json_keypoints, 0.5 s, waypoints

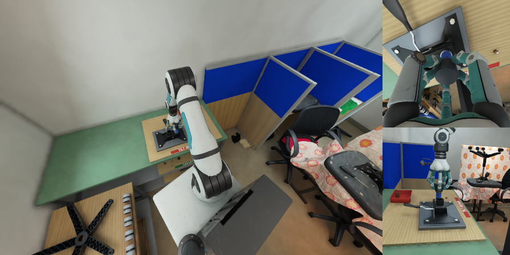R 592 -153 971, 0 0 -100, -100 4 0, 46, tips 0 -31 147, 30 -10 146, 18 26 147, -18 25 146, -30 -10 147. Base. Camera 2 141 1813, 47 -37 -80, -61 -79 0
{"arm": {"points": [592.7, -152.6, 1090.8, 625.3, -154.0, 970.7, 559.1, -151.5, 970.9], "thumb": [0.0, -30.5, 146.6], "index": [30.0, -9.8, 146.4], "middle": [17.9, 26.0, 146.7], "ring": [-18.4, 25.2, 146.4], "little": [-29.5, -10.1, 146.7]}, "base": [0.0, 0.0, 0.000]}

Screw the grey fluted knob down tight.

{"arm": {"points": [592.7, -152.6, 1090.6, 628.7, -142.4, 970.3, 555.3, -163.7, 970.9], "thumb": [0.0, -37.4, 146.2], "index": [36.1, -11.6, 146.1], "middle": [21.8, 30.9, 146.4], "ring": [-22.5, 30.4, 146.5], "little": [-36.0, -11.8, 146.5]}, "base": [-0.2, 0.0, 0.000]}
